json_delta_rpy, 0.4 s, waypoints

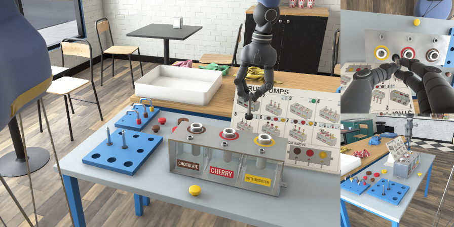R 522 -668 315, -5 7 -100, 14 99 7, 0, tips 0 -11 176, 15 14 179, -15 4 175. Base. Camera -485 -648 727, 87 23 -44, 24 -97 -2

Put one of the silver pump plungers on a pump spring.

{"arm": {"position": {"x": -4.8, "y": -62.6, "z": -40.1}, "rotation": {"roll": -0.6, "pitch": 0.0, "yaw": 0.0}, "thumb": {"thumb_x": 0.0, "thumb_y": 8.3, "thumb_z": -4.0}, "index": {"index_x": 0.0, "index_y": -13.7, "index_z": -5.8}, "middle": {"middle_x": 0.0, "middle_y": -1.6, "middle_z": -0.8}}}
